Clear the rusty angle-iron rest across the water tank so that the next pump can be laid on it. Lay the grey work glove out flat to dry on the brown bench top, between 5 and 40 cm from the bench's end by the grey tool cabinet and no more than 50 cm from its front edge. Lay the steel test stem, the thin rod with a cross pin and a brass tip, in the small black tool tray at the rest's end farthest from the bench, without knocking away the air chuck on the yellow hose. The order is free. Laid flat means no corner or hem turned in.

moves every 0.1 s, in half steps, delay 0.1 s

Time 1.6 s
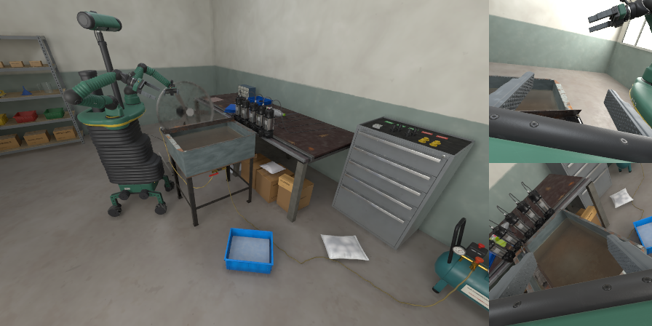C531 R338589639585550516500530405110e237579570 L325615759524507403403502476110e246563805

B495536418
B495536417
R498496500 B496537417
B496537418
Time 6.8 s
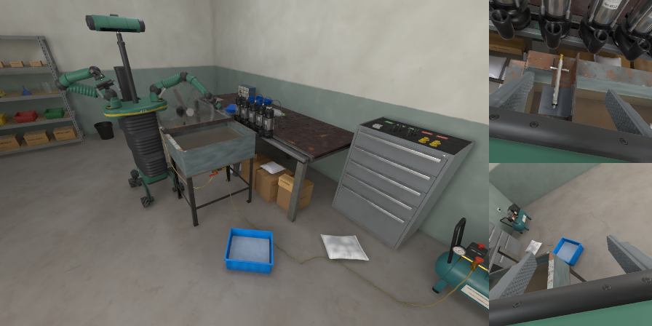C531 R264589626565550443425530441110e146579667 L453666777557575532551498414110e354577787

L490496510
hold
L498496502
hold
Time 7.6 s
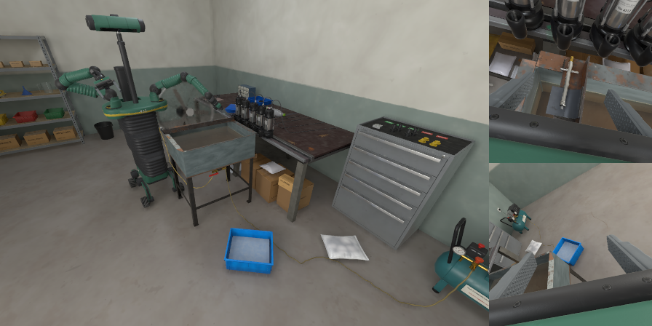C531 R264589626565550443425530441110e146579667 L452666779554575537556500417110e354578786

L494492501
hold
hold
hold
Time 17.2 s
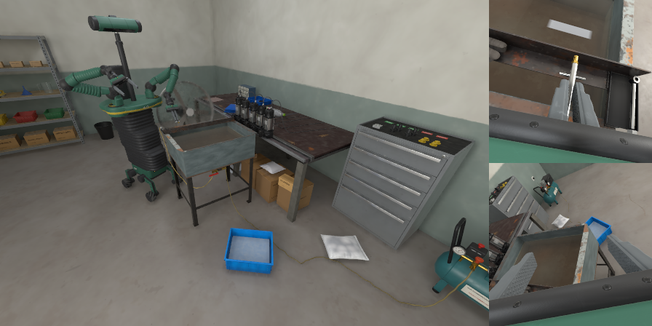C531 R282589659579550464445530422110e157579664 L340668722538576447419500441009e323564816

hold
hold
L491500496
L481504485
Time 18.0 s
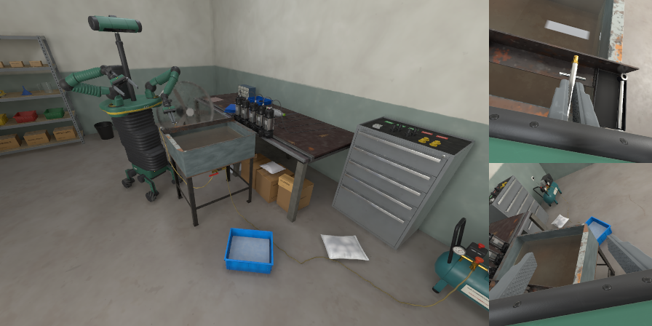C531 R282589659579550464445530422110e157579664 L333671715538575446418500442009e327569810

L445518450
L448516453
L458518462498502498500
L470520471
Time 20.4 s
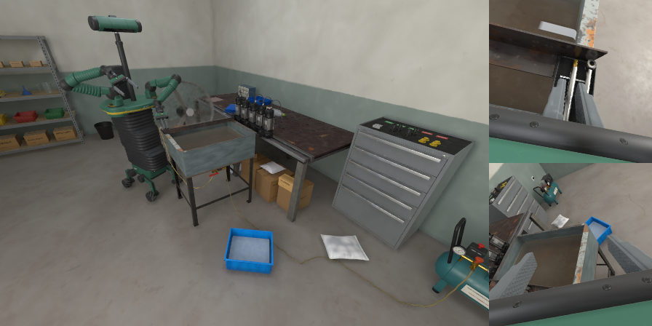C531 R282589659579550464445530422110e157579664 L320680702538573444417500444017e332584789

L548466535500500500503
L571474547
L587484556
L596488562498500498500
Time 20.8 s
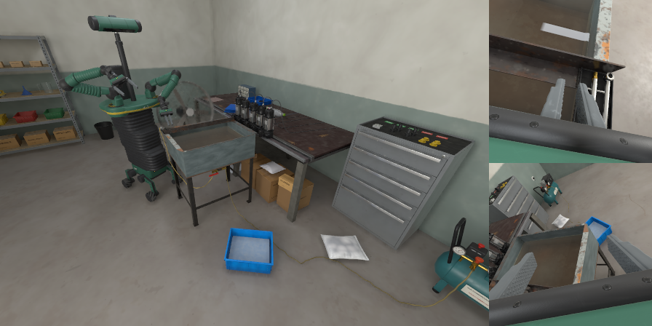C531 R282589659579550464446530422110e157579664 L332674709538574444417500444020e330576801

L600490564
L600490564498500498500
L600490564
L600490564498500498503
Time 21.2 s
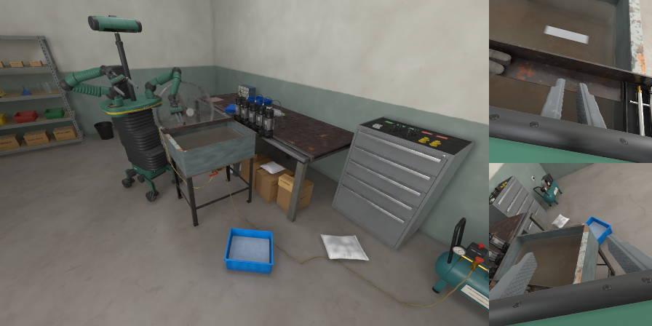C531 R282589659579550464446530422110e157579664 L353673722539573443417500444020e327571818

L600492564
L600492562498500498500
L600490562
L600490564
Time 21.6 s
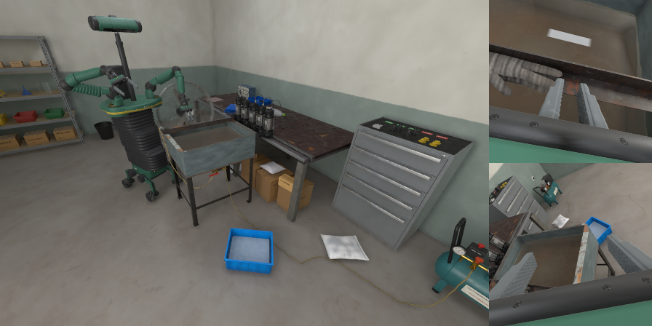C531 R282589659579550464446530422110e157579664 L374672735539572442417500444023e323570826

L598490562498500498500
L598490562
L600490564500500498503
L600490562500500498500
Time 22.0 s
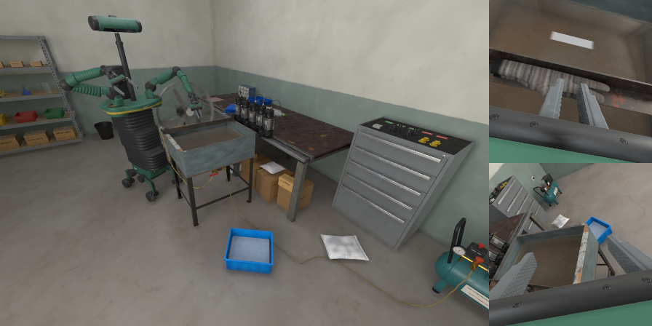C531 R282589659579550464445530422110e157579664 L396670748539571441417500445024e323570827

L598492560e519536494
L586492554498498498500e522542496
L573492549
L554492534
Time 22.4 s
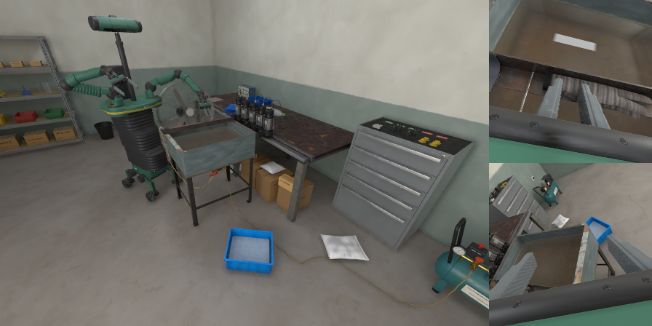C531 R282589659579550464445530422110e157579664 L415669759539570440417499445026e327577825

L535494522
L516496509
hold
L498496500
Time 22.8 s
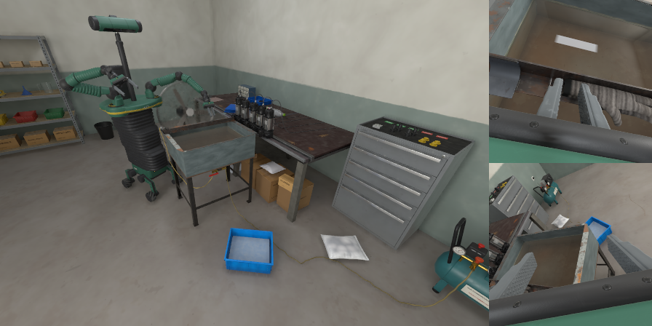C531 R282589659579550464445530422110e157579664 L422668763539570440417499445026e330581823

hold
hold
hold
hold
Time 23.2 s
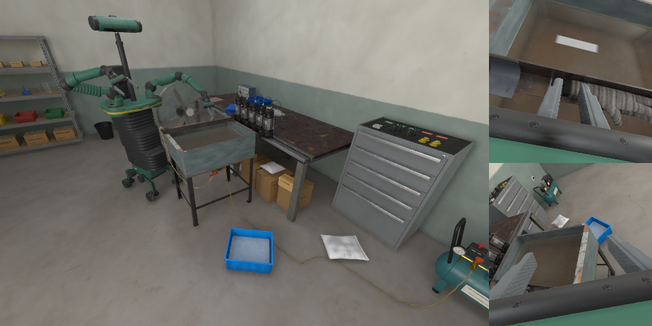C531 R282589659579550464445530422110e157579664 L422668763540570440417500444026e330581823

hold
hold
L499500496495500497500
L502506491491500494500
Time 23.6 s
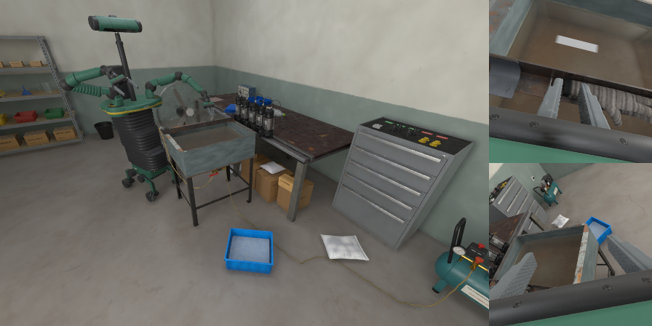C531 R282589659579550464445530422110e157579664 L422668763540569440417500444026e330581823

L508516488484500489500
L511522484479500486500
L511524484478500484500
L511524484481500485500
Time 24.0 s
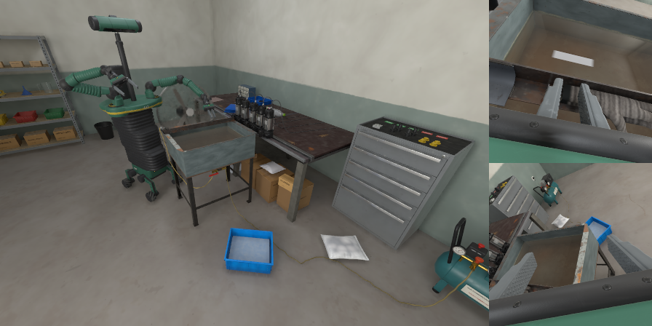C531 R282589659579550464445530422110e157579664 L424673760545559432417499445026e330591829

L510522488488500490500
L508522490493500495500
L506520489
L504518489498498498500
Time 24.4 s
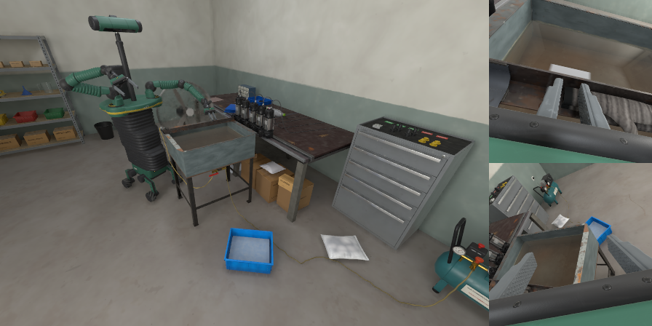C531 R282589660579550464445530422110e157579664 L426678757547551428417500445026e331603832

L503512493
L501508496
hold
hold
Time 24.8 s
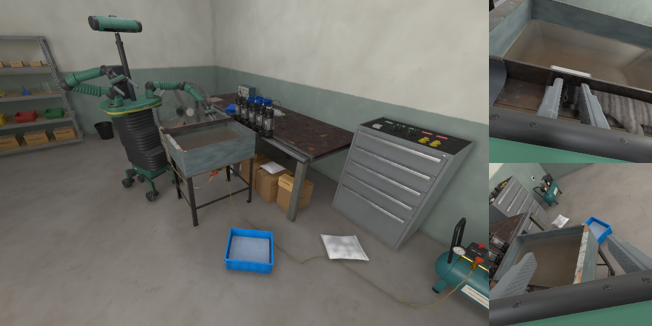C531 R282588660579550464445530422110e157579664 L427681756548550428417500444026e331608831

L498498500500500500474
hold
hold
hold
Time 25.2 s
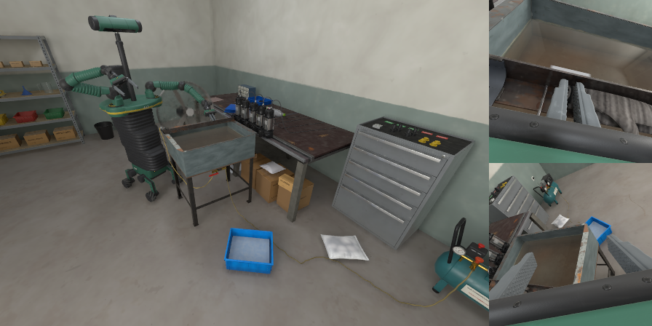C531 R282589659579550464445530422110e157579664 L427681756548550428417500444005e331608830

hold
hold
hold
hold
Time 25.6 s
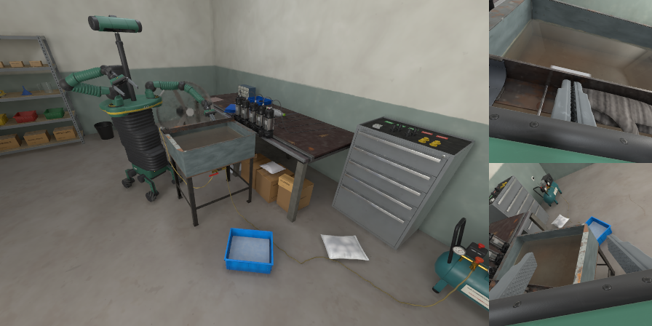C531 R282589659579550464445530422110e157579664 L427681756548550428417500444004e331608830

L498492500502500502500
L498484500505500503500
L498474500507500505500
L498464500509500506500
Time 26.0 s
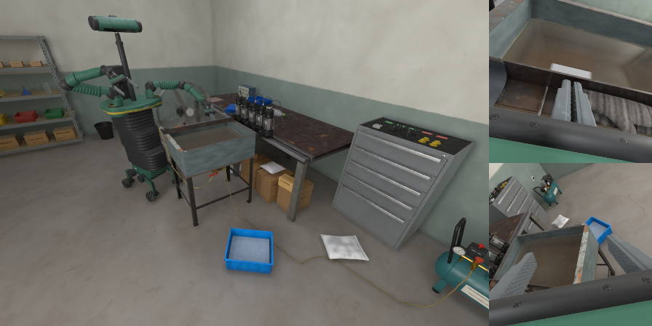C531 R282589659579550464445530422110e157579664 L427680756548552429417500444004e332605830

L496452501514500507500
L494442499516500509500
L492432500516498511500
L485428497517496513500
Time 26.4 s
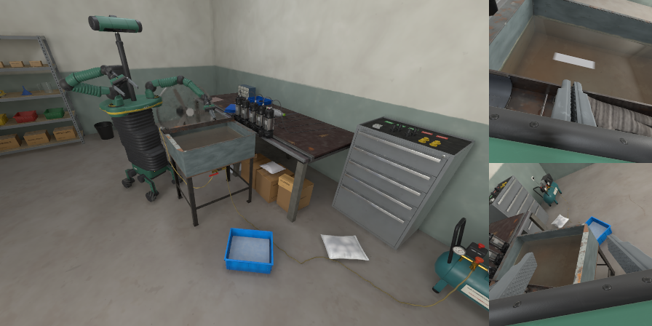C531 R282589660579550464445530422110e157579664 L426670756545561435417500444004e332592825

L480422494517492515500
L474418491517488515500
L467414490517486513500
L460412494515482513500
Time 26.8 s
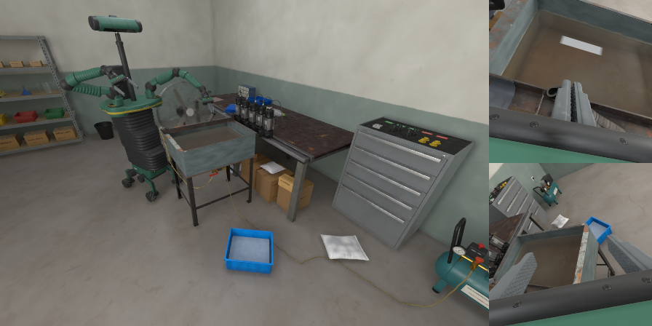C531 R282589659579550464445530422110e157579664 L422654755543572445422499438004e327571814

L453412501513480512500
L449414508510480510500e435420460
L442418518507480507500e429426473
L438422527505478507500e422430479
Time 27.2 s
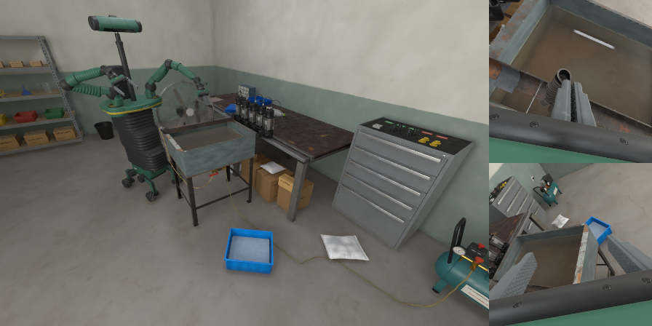C531 R282589659579550464445530422110e157579664 L413636755544579457431500428004e315552804

L437426533505478505500e419438482
L440430535503478504500
L447440531503480504500
L456452525503484504500
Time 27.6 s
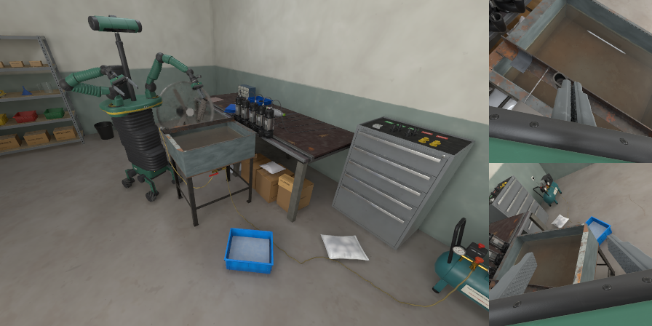C531 R282589659579550464445530422110e157579664 L400621762549581467444500417004e298539801

L469466518501490504500
L480478514500494502500
L489490508
hold
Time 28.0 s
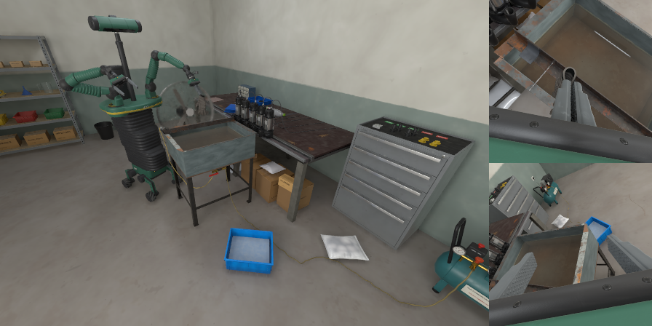C531 R282589659579550464445530422110e157579664 L395615765550582471449500414004e289534799

hold
hold
hold
L498496502500498500500
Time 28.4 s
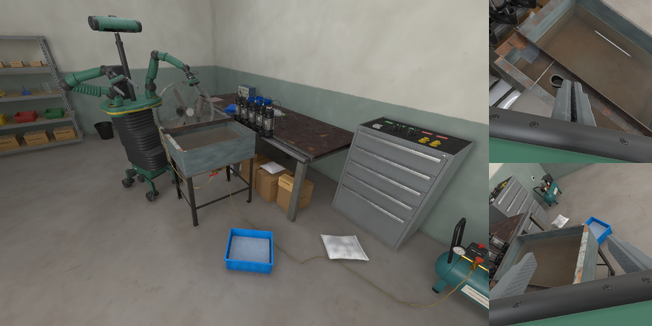C531 R282589659579550464445530422110e157579664 L395615765550582471449500414004e288534799

hold
hold
L499498504
hold
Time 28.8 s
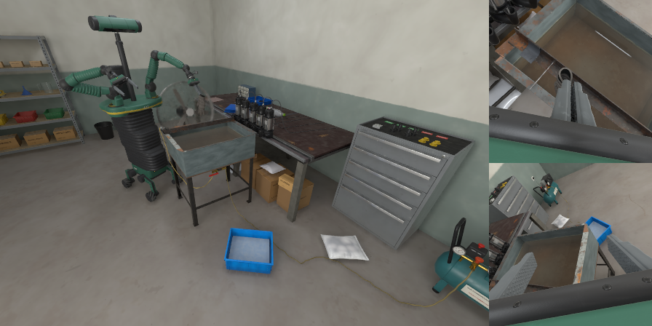C531 R282589659579550464445530422110e157579664 L395615765550582471450500413004e288534799

hold
hold
hold
hold
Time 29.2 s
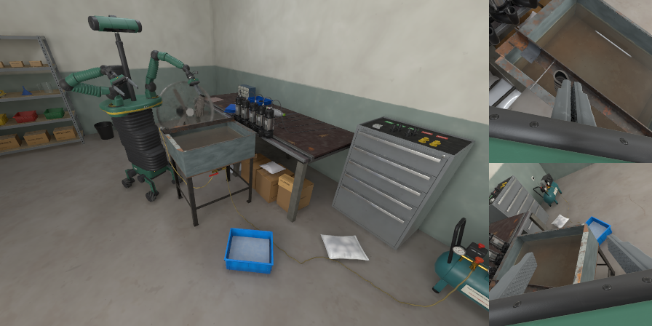C531 R282589659579550464445530422110e157579664 L395615765550582471450500413004e288534799

hold
hold
hold
hold
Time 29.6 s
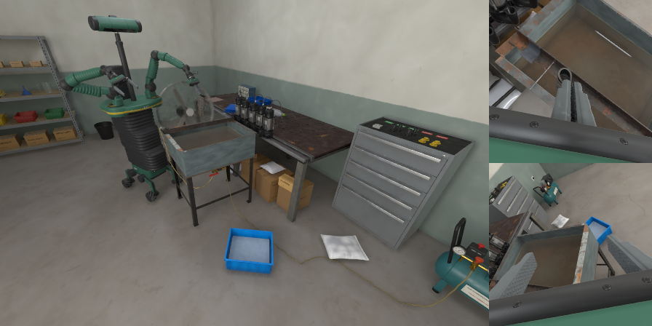C531 R282589659579550464445530422110e157579664 L395615765550582471450500413004e288534799

B501498499
B503490497
B507480494
B511469490
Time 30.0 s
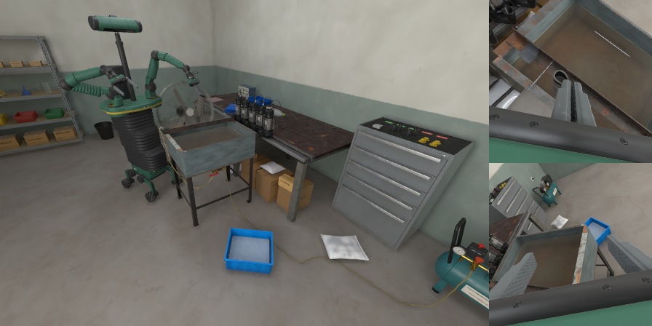C531 R282588658579550463445529422110e156579663 L395616763549582470449499414004e288534797

B514459487
B517451485
B519446483
B520442481
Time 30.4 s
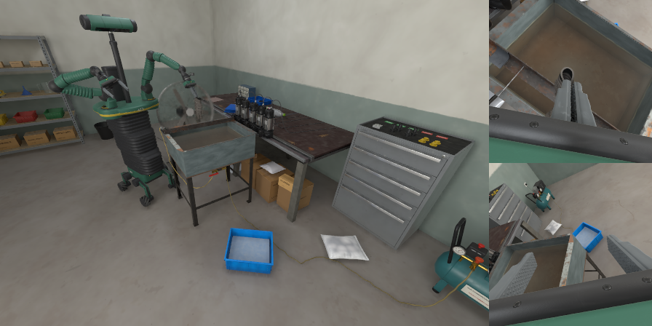C531 R272589634577550460442530424110e148580648 L389615735548582469446500416004e284534777

B521440480
B521440480
B521441481
B520444482
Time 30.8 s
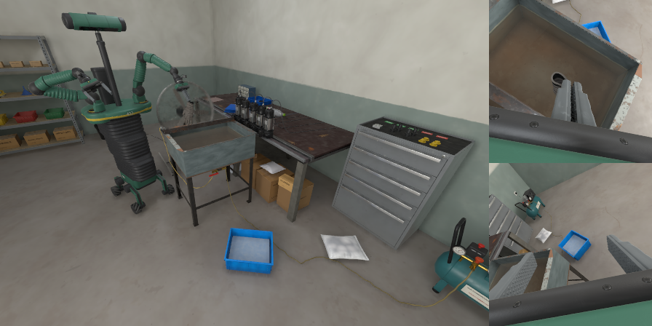C531 R258589604574550456437530428110e135579625 L381615697546582466441500419004e279534746

L498496502 B518449484
B515457486
B512465488
B509475492
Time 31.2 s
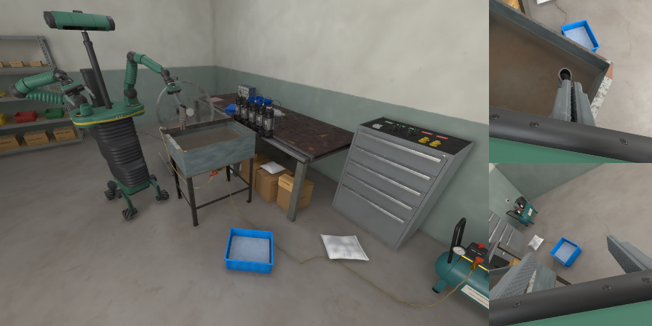C531 R244589579573550453434531431110e123579606 L372615666545582465437501422004e273534720

L505500513498502500500 B505486495
B502495498
B504499500
B510498501
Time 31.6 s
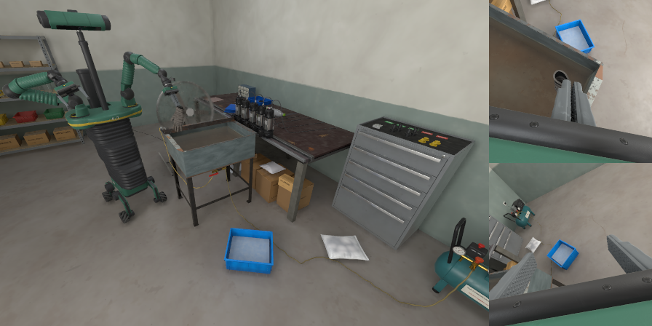C531 R241589574572550452433530432110e119578600 L370615660544582463436500423004e271534712

B516495502
B521493503
B527491503
B533489503
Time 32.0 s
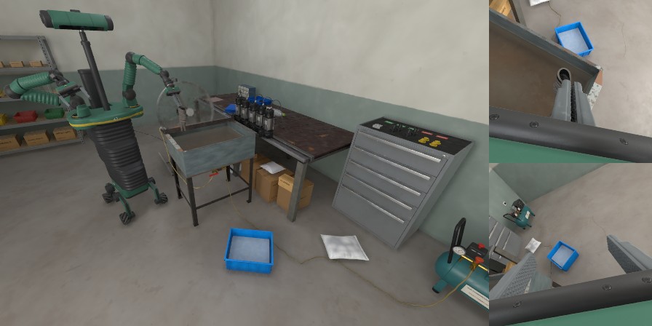C531 R247588568572550452433530432110e123579594 L375615655544582463436500423004e274534706

B538488503
B542488504
B547487505
B551485505
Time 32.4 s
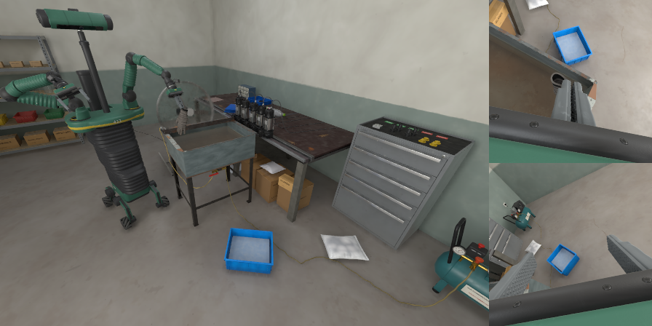C531 R257588553573550453434530431110e133579579 L384615641545582464437500422004e283534693

B555483505
B559481505
B562481506
B564480506
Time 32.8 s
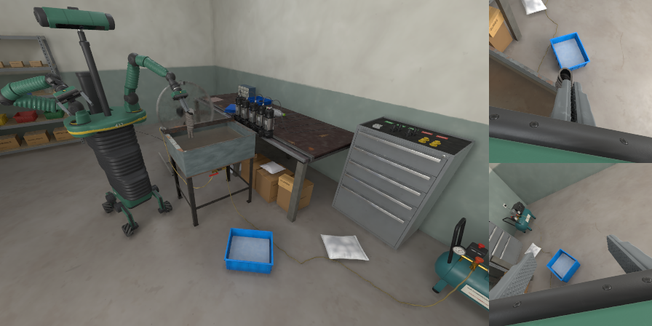C531 R274588532573550454435530430110e148579557 L399615622545582464438500421004e297534673

B566480506
B568479506
B569479506
B569479507
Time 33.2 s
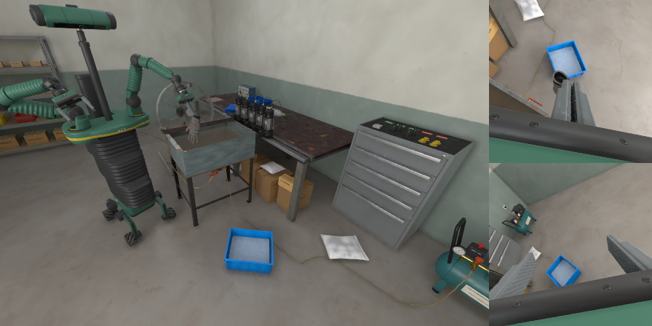C531 R293589507574550455437530429110e167579530 L417615600546582465440500420004e313534649

B569479507
B569479506
B568479506
B566480506
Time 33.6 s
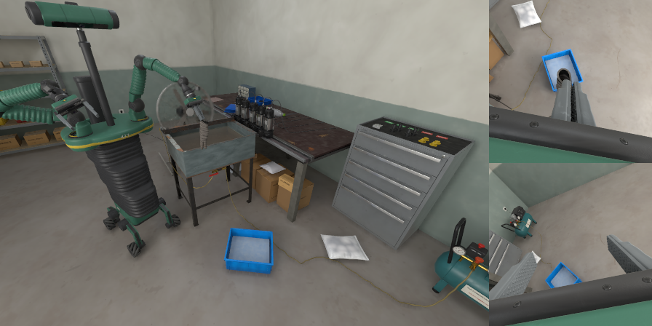C531 R314589482575550457438530427110e187579502 L436615577547582466441500419004e331534624

B565480506
B563481506
B559482506
B556483506
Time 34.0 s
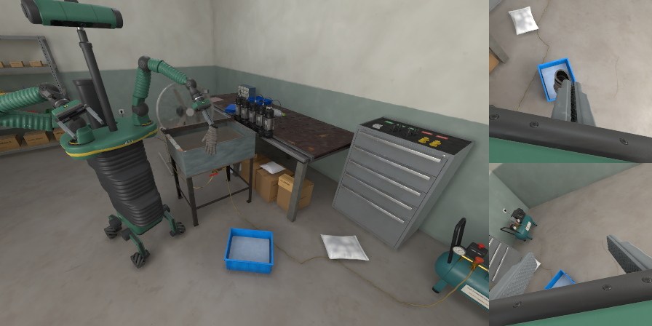C531 R334589459576550458440530426110e207579477 L454615556547582467443500418004e348534601

B552484505
B548485504
B544486504
B539488504
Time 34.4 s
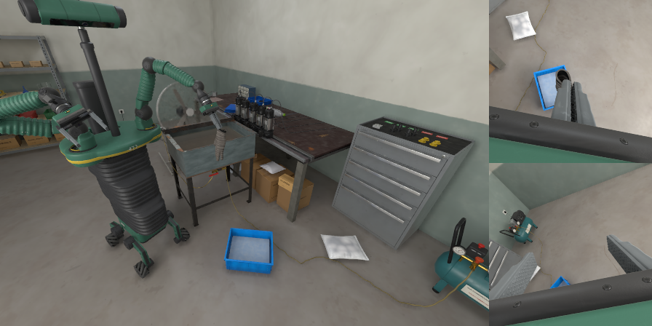C531 R350589441576550459441530425110e223579456 L468615540548582468444500417004e362534583

B534490503
B529491503
B523493502
B517495501
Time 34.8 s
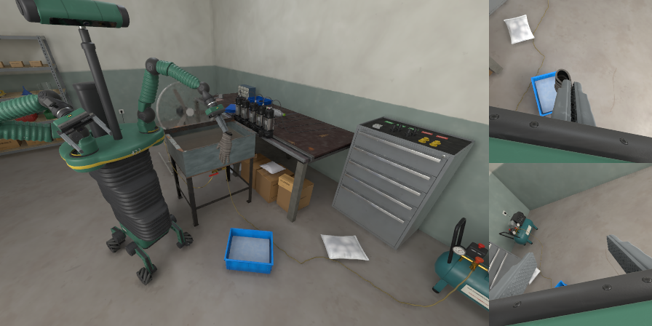C531 R360589430577550460441530425110e234579443 L478615530548582468445500417004e372534571

B512496501
hold
B503499500
B506498501
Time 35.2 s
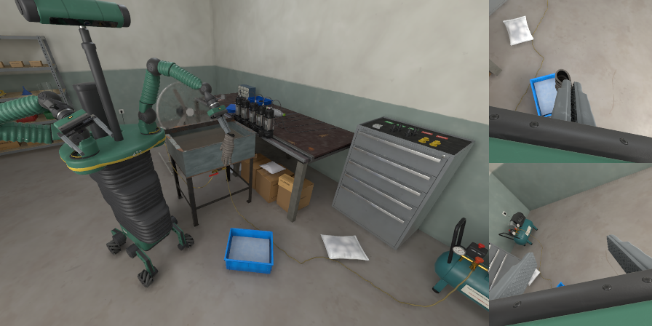C531 R363589426577550460442530425110e238579438 L481615527548582469445500416004e376534566

B511497501
B517495501
B523493502
B529491503
